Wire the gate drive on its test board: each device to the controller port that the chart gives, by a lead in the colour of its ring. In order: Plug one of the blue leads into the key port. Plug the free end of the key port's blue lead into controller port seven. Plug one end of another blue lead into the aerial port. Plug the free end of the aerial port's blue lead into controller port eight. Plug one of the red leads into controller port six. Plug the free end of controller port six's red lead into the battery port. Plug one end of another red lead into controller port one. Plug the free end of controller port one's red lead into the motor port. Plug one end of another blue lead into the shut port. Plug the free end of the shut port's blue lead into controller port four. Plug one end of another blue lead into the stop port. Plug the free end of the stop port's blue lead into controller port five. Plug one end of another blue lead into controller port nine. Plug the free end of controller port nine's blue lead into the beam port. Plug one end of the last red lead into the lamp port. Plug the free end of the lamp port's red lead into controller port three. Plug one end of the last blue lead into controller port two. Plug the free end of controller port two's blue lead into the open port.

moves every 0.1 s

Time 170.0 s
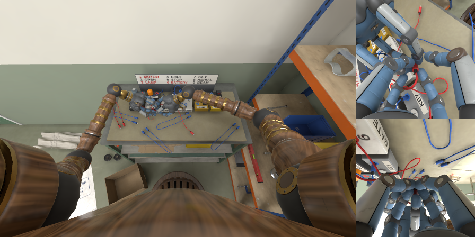C560 R465694376429571501449450430008t500487674i511499673m504515676r484496676e603632322 L458691376575566495496497400058t500539679i516500681m500461679r485500680e383654278 E500560

hold
Li493500497r505501498
Li491500495r508501497
Li489500493r510501496
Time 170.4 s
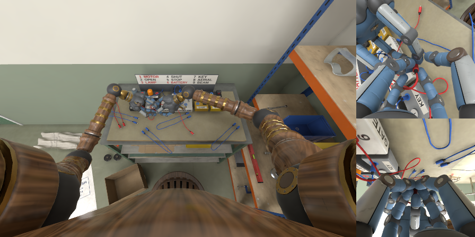C560 R465694376429571501449450430008t500487674i511499673m504515676r484496676e603632322 L458691376575566495496497400058t500539679i514500680m500461679r485500680e383654278 E500560

Ri498501499m497494497r506503497 Li487499492r512501494
Ri499500500m499498499r502501499 Li486499491r514501492
Rt500499500i501500500m500501500r499500500 Li484499490r516500490
Rt500498500i502500500r499500500
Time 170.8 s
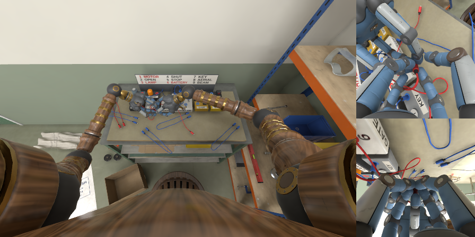C560 R465694376429571501449450430010t500487674i511499673m504516676r483496676e603632322 L458691376575566495496497400058t500539679i514499679m500461679r486501680e383654278 E500560

Rt500497500i503500500m500502500r498500500
Rt500497500i503500500m500503500r498500500
Rt500496500i504500500m500504500r496500499
hold
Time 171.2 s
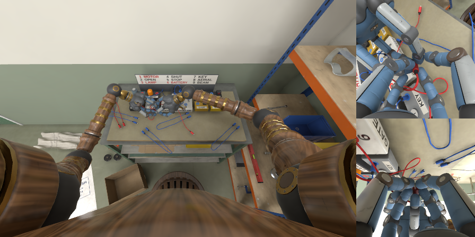C560 R465694376429571501449450430017t500483674i515499673m504519676r480496676e603632322 L458691376575566495496497400058t500539679i514498679m500461679r486501680e383654278 E500560

Rt500495502i506500502m498504501r496502501
Rt500494503i508501504m497505502r496503502
hold
R502499499
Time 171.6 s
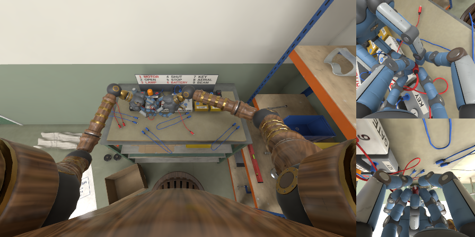C560 R465694376429571501449450430027t500477677i522500676m502524677r477499677e603632322 L458691376575566495496497400058t500539679i514498679m500461679r486501680e383654278 E500560

R504499499i501500501
R510497498500499500500r499500501
R516494498t500499501i501500501r499500501e511495498
R519489498t500498501i502500501m499501501r498501501e514493498
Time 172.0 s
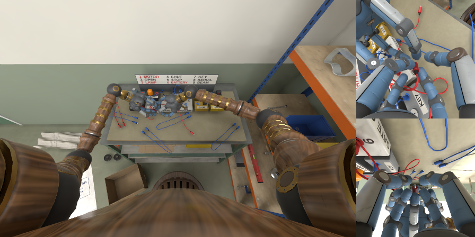C560 R470693376429571500450450429029t500476677i523500677m501524678r475499678e606631321 L458691376575566495496497400058t500539679i514498679m500461679r486501680e383654278 E500560

R518484498t500498501i503500501m499502501e515493497
R516482497t500498501i503500501e514493497
R515483498e512492498
R510489498500500500500
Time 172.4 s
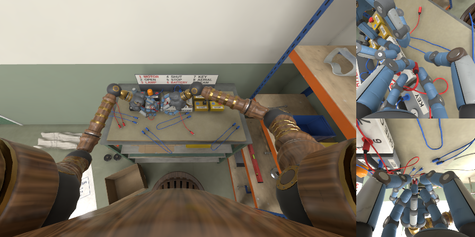C560 R476686376429571501450450429033t500474678i526500678m501526678r474500678e613628319 L458691376575566495496497400058t500539679i514498679m500461679r486501680e383654278 E500560

hold
hold
hold
Lt500486500i498503500m500511501r503498499
